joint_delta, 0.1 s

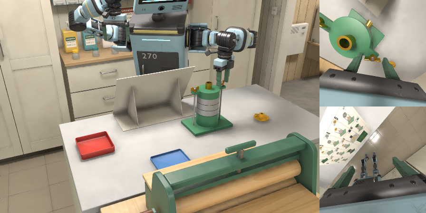R joints 138 34 -75 98 -60 115 -106, 403 -160 398, 0 0 -100, 0 -100 0, 110. L joints 124 59 -90 88 97 -102 88, 513 398 227, 1 0 -100, -85 53 -1, 58. Torso joints 461. Base. Camera 1927 348 794, -88 -16 -45, -18 98 -2

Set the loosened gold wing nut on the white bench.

L500500500499500500499460 B500500500
